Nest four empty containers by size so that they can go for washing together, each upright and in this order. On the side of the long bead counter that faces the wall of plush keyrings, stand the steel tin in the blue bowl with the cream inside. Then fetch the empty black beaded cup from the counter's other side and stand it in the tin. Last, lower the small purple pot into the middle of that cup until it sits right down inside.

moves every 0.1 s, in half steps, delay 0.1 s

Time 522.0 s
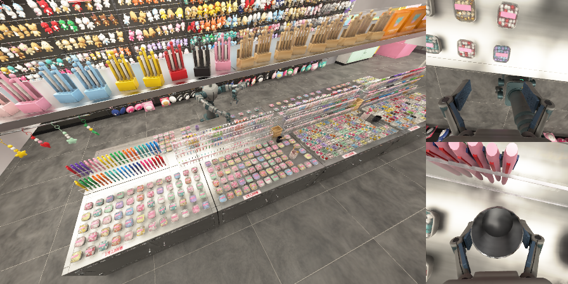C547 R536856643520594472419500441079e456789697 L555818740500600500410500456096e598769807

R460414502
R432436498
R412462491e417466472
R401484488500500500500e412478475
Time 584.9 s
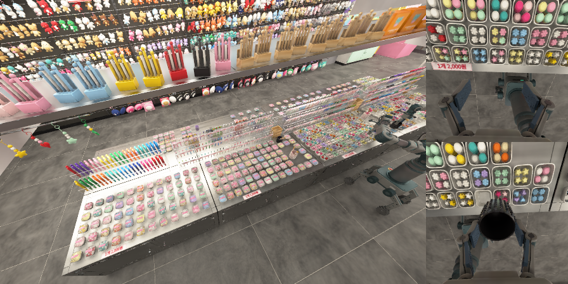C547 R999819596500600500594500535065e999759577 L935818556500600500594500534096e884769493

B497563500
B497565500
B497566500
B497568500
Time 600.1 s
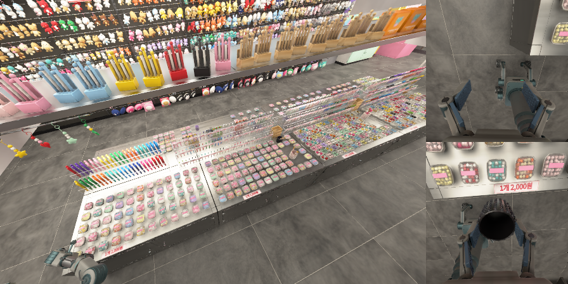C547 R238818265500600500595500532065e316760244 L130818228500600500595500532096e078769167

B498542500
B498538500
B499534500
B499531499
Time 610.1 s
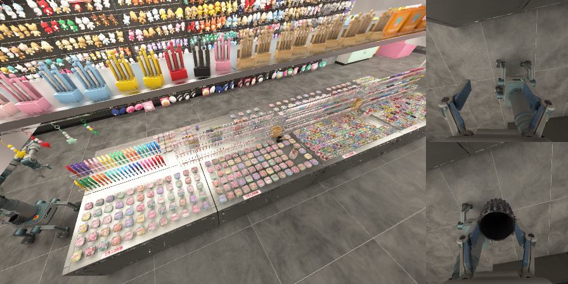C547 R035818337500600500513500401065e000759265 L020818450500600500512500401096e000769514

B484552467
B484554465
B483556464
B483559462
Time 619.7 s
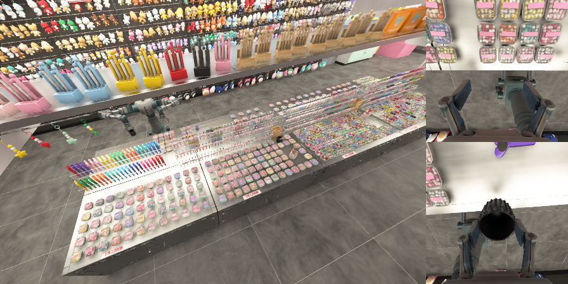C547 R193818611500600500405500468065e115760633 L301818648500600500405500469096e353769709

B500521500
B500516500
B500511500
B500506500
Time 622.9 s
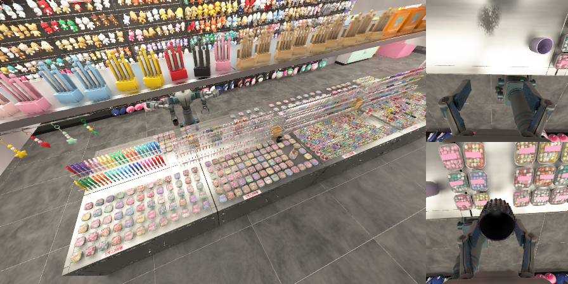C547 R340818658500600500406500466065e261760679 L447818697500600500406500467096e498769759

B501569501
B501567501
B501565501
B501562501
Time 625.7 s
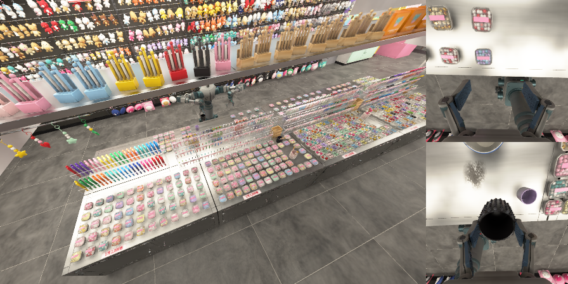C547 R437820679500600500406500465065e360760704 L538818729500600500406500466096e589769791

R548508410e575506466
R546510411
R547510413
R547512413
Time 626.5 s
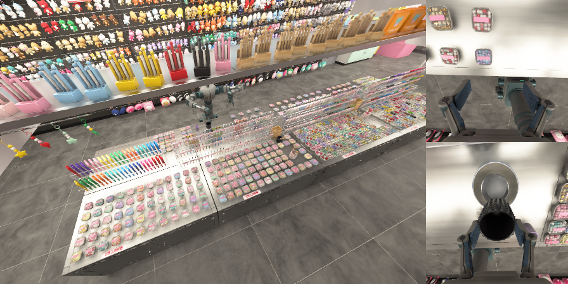C547 R458826640500600501406501465065e396767692 L538818729500600500406500466096e589769791

R508526482
R500518496
R498504501500500500500
hold
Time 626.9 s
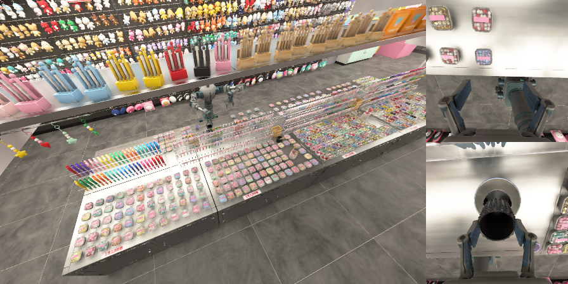C547 R461832633500600500406500465065e404771691 L538818729500600500406500466096e589769792

R499496503
hold
hold
R497496502
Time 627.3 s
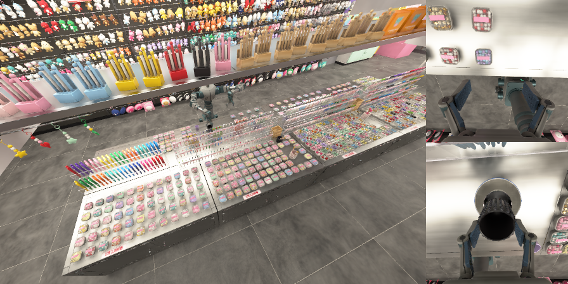C547 R461832633500600500406500465065e404772691 L538818729500600500406500466096e589769792

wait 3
R499500494
R499502487
R498500489
R498498497
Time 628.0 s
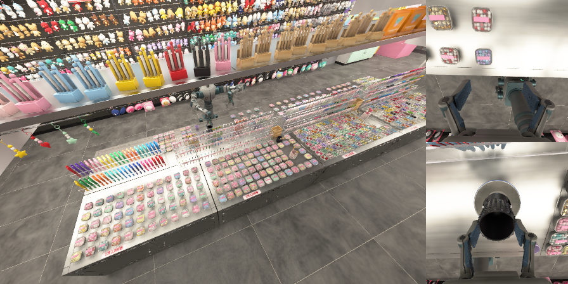C547 R461832631500600500406500465065e407773691 L538818729500600500406500466096e589769792

hold
R497496502
hold
hold
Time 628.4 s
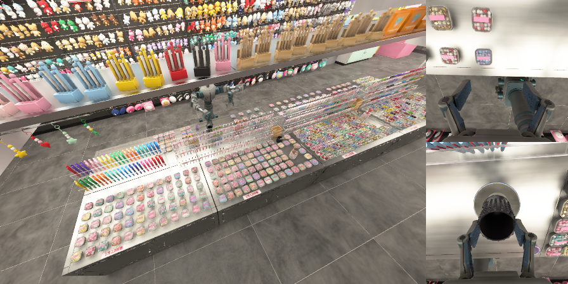C547 R461833630500600500406500465065e407773691 L538818729500600500406500466096e589769792

hold
R499504503
R499514503
R499520503
R498524504
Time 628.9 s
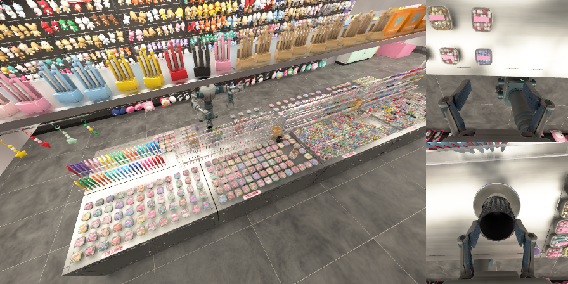C547 R462835630500600500406500465065e408775691 L538818729500600500406500466096e589769792

R498532504
R497540502
R497542502
R498538501
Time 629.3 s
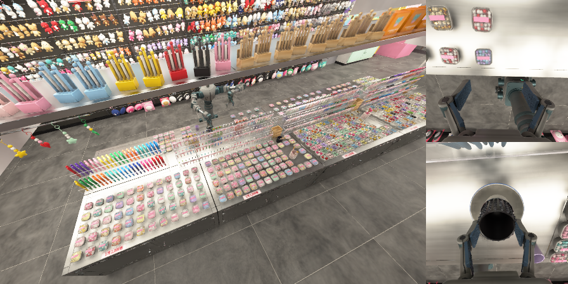C547 R462842630500600500406500465065e408779690 L538818729500600500406500466096e589769792

R499526503
R498514504
R497506502
R497502502
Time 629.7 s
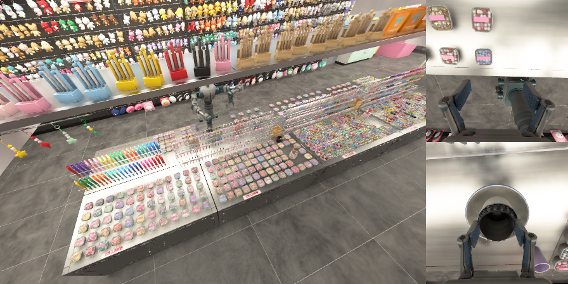C547 R462849630500600500406500465065e408783690 L538818729500600500406500466096e589769792

hold
hold
R498500504e513502502
R497504506
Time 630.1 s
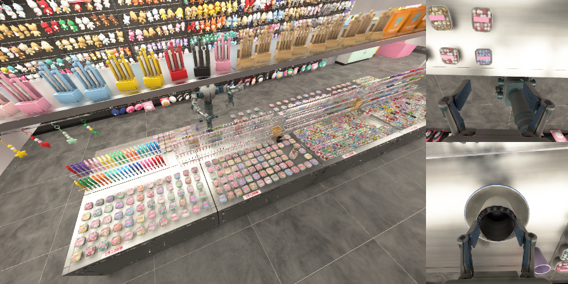C547 R462850630500600500406500465065e408783690 L538818729500600500406500466096e589769792

hold
R496504505
R496506505
R496506505501500502511
hold
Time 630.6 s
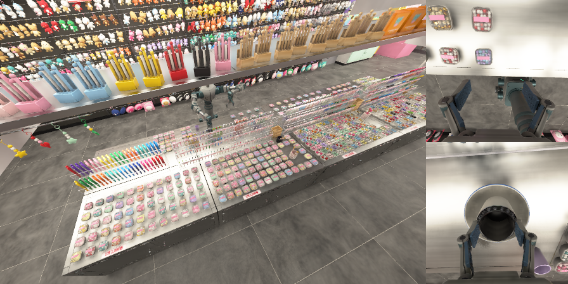C547 R462850630500600499406500465065e408782690 L538818729500600500406500466096e589769792

R498504504502500499500
R498500504
R499496505500500500520
R498474508
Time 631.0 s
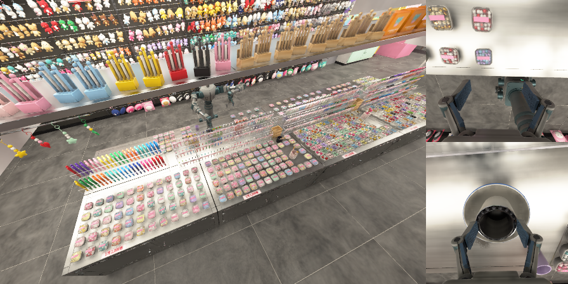C547 R461851630500600500406500465076e408782690 L538818729500600500406500466096e589769792

R495448512
R493444516
R492456518
R496474514
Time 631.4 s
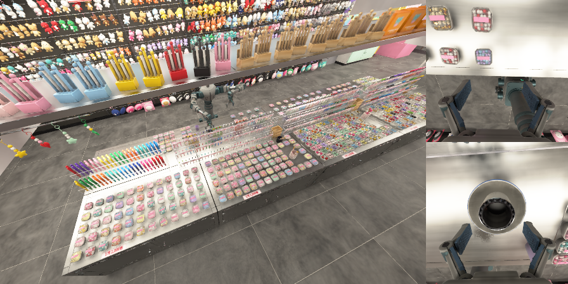C547 R461843632500600499406499465096e404778690 L538818729500600500406500466096e589769792

R498488508
hold
hold
hold
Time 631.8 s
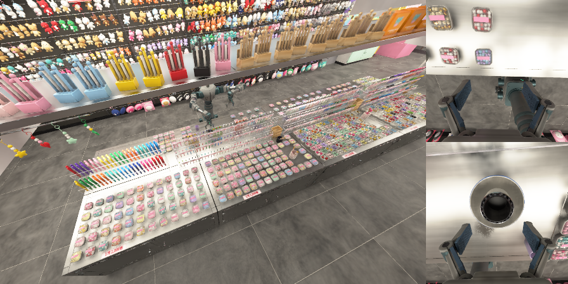C547 R461840634500600500406500465096e402776690 L538818729500600500406500466096e589769792

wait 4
R475500517500500500494e477496500
R453502534e442486503
R435504547499500498500e419484507
R424504553
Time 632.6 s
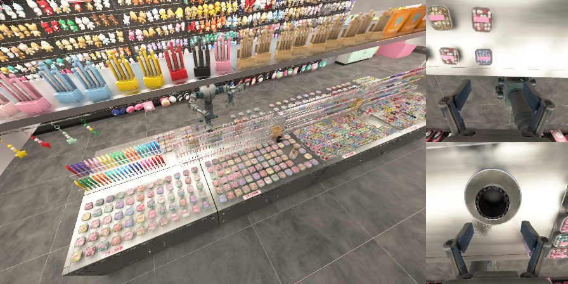C547 R456841637499600500406500465090e395774691 L539818729500600500406500466096e589769792

R419510556500500500500
R419510556
R418508559
R417508560e419500533
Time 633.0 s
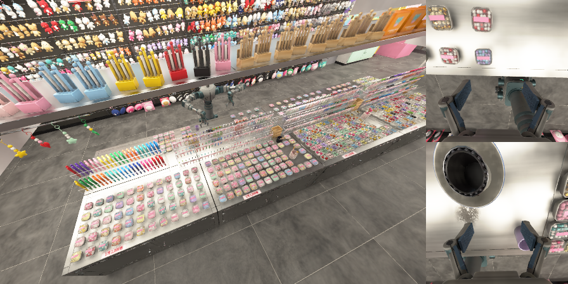C547 R439843649500600499406500465090e373771695 L538818729500600500406500466096e589769792

R418510559
R420510558
R419510556501500502500
R424508553
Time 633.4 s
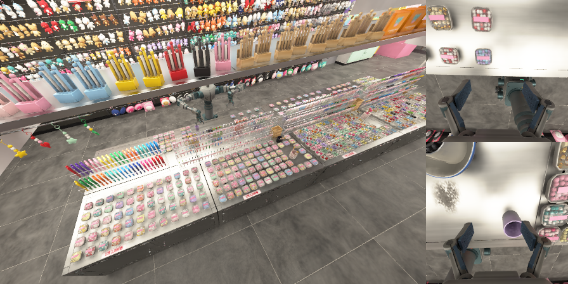C547 R421846662501600500406501465090e354773704 L538818729500600500406500466096e589769792

R442506543
R461504529
R478500515
R490498506
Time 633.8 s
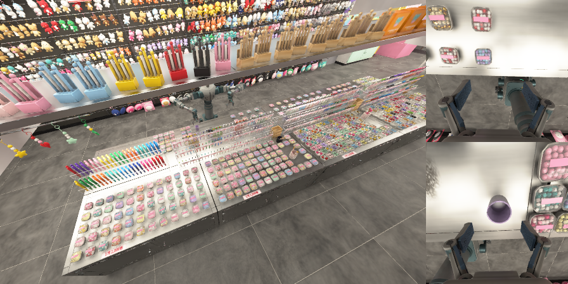C547 R408848671501600500406501465090e341776713 L538818729500600500406500466096e589769792

hold
hold
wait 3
R502496503
hold
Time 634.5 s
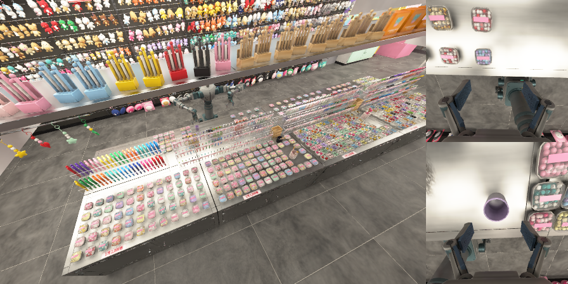C547 R407848671500600500406500465090e340777714 L538818729500600500406500466096e589769791

R501496502
hold
hold
R506516490
R510534478e525498476
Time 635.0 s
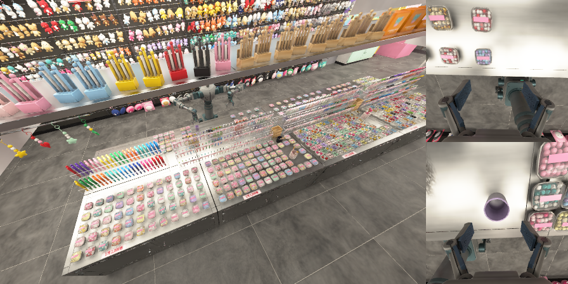C547 R407849671500600500406500465090e340777714 L538818729500600500406500466096e589769791

R508540482
R503532494
R500518500
R500506500
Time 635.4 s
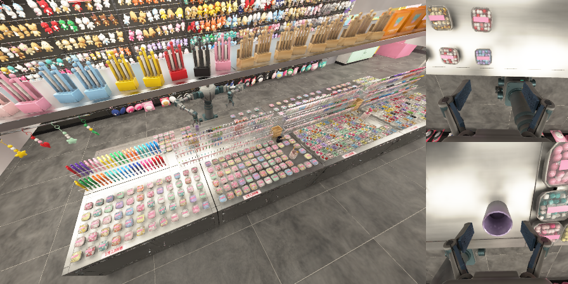C547 R409857668500600501406500465090e344778710 L538818729500600500406500466096e589769791

hold
hold
R499496503500500500460
hold
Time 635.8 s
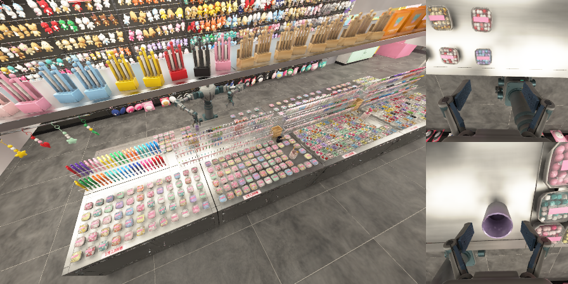C547 R409858667500600500406500465090e344778710 L538818729500600500406500466096e589769791

hold
R501496502
hold
hold
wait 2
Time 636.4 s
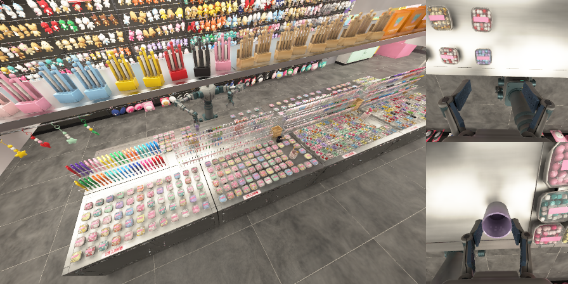C547 R409858667500600501406500465056e344778710 L538818729500600500406500466096e589769791

R499464503
R499432503
R501406502
R504394502e504466507
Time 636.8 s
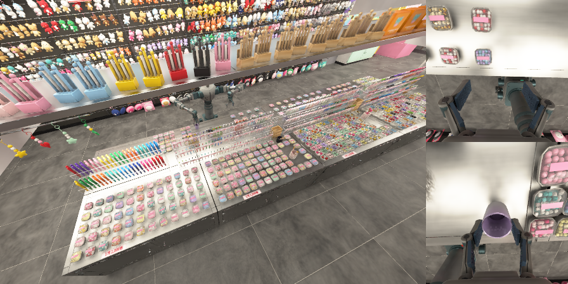C547 R408849667500600500406500465056e343777711 L538818729500600500406500466096e589769791

R515392494e514462496
R531404482e536462479
R559438462e564466459
R579470445e586472446
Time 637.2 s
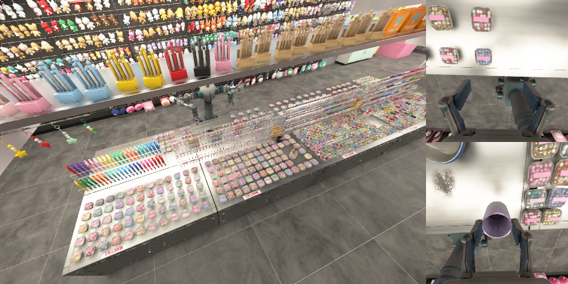C547 R413828664500600501406500465056e345769711 L538818729500600500406500466096e589769791

R588492440e599482443
R590496439e603490447
R591498441e605500453
R590498439499500498500e612504458
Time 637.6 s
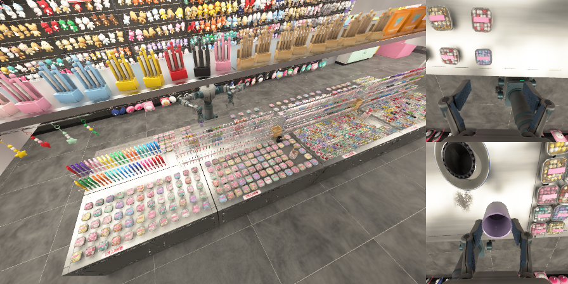C547 R433826650499600501406500465056e365764700 L538818729500600500406500466096e589769791

R588500440
R587500438
R584500442
R575504450
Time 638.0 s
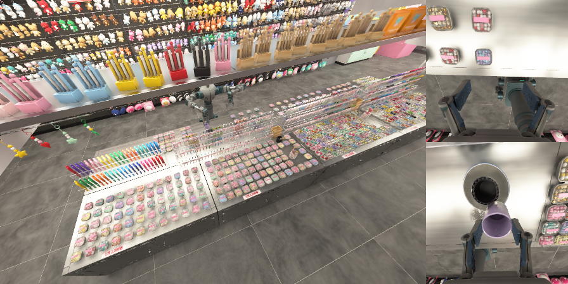C547 R452826637499600501406500465056e390766693 L538818729500600500406500466096e589770791

R547518469
R520528486
R501520495
R496506500
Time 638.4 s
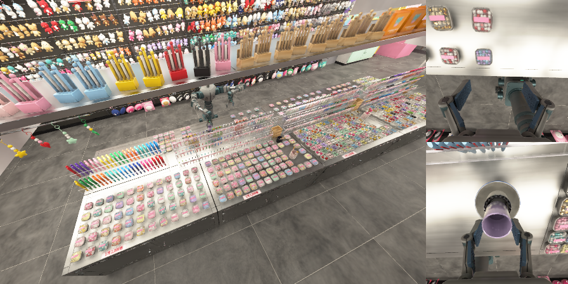C547 R462831630499600500406499465056e408772691 L539818729500600500406500466096e589770791

R497500502
hold
hold
hold
hold
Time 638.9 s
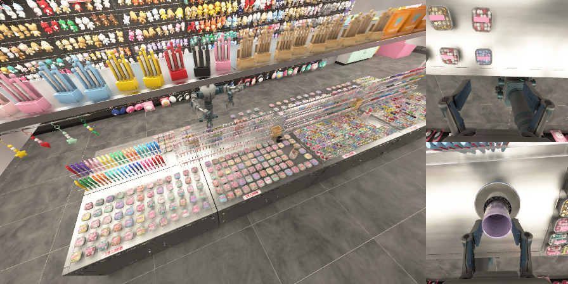C547 R462832630500600500406499465056e408773691 L538818729500600500406500466096e589770792

hold
R493496504
hold
R496496505502500499500
hold
R499496503
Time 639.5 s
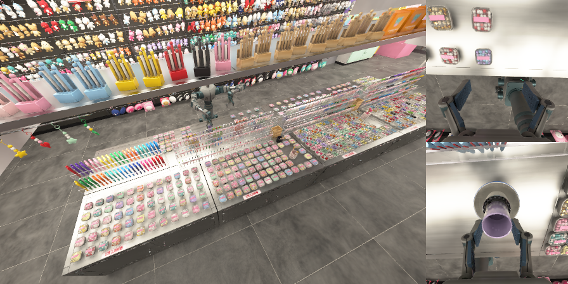C547 R461832630500600500406500465056e407773691 L538818729500600500406500466096e589770791

hold
R497500502
R497508502
R497512502
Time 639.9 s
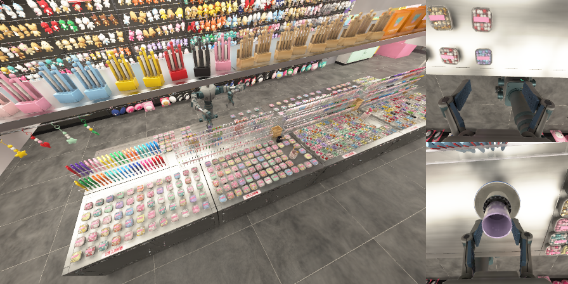C547 R462832630500600501406500465056e408774691 L538818729500600500406500466096e589770791

R498510504500498500500e514508501
R498504504500486500500
R498502504500472500500
R498504504500468500500
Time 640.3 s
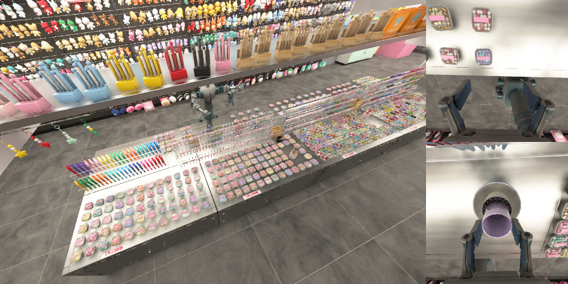C547 R462834630500600501408500461056e408774691 L538818729500600500406500466096e589769792

R498504504499470498500
R498504504500494500500
R497506502500522500500
R497506502500536500500
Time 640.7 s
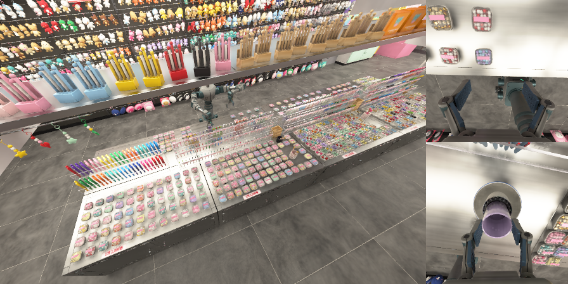C547 R462835630500600500415500447056e408775691 L538818729500600500406500466096e589769792

R497506502501536502500
hold
R497508502
R495508503500500500500
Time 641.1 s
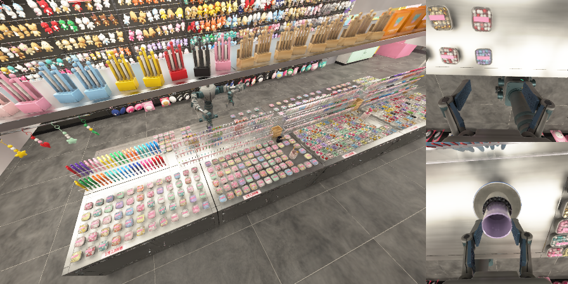C547 R462835630500600500406500465055e408775691 L538818729500600500406500466096e589769791

hold
hold
R497500502500494500500
R497492502500486500500e511496503
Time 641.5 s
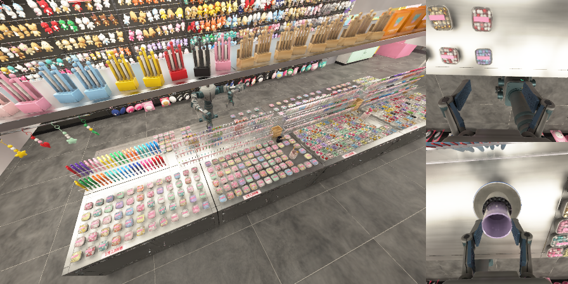C547 R462835630500600500406500465055e408775691 L538818729500600500406500466096e589769791

R497492502500476500500
R498494504500472500500
R498498504500482500500
R498500504500490500500
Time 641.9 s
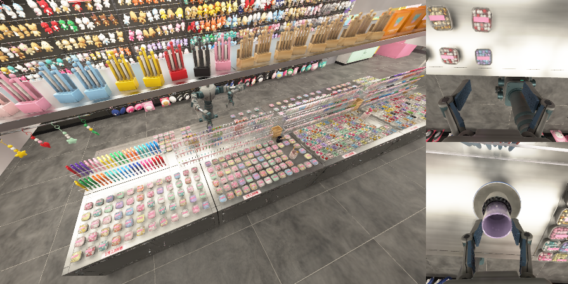C547 R462834630499600501413500451055e408774691 L538818729500600500406500466096e589769792

R498500504499484498500
R498502504499472498500
R498500504500466500500
R498500504500472500500
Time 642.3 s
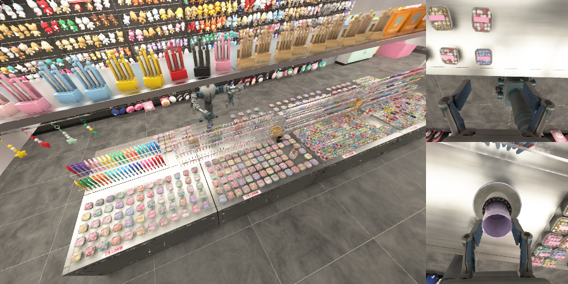C547 R462835630500600500421500439055e407775691 L538818729500600500406500466096e589769792

R498500504500496500500
R497500502500522500500
R497498502500534500500
R498496504500534500500
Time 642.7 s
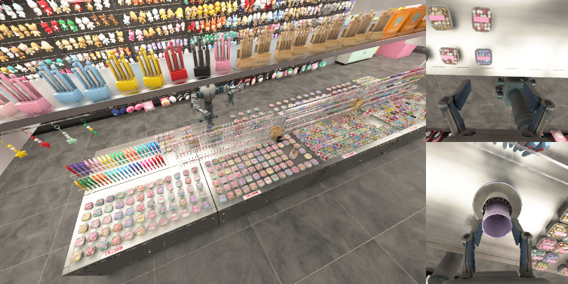C547 R462836630499600500423500436055e407776691 L538818729500600500406500466096e589769792

R498498504500520500500
R498498504500504500500
hold
hold
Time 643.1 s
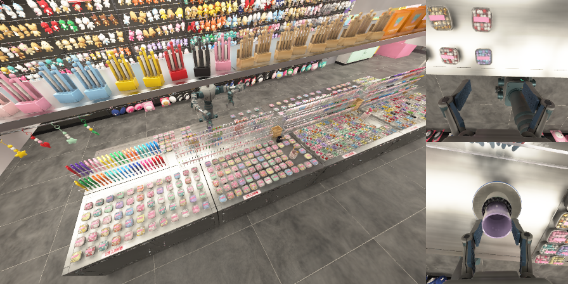C547 R461836630500600500415500448055e407776690 L538818729500600500406500466096e589769792

hold
R498504504e514504501
R498514504
R498520501
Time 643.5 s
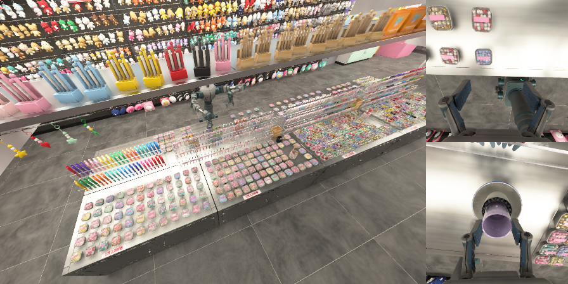C547 R461837630500600501415500448055e407776691 L538818729500600500406500466096e589769792

R498524501
R498526504
R498528504
R498526504
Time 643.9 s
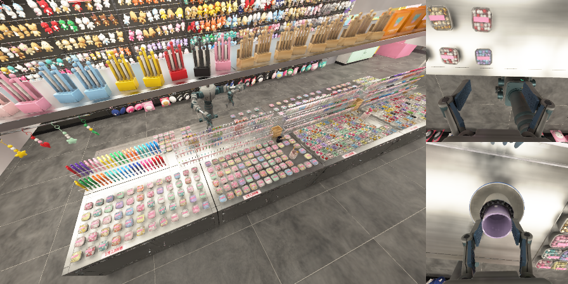C547 R462843630499600500415500448055e408778690 L538818729500600500406500466096e589769792

R498520504
R498514504
R497508502
R497502502
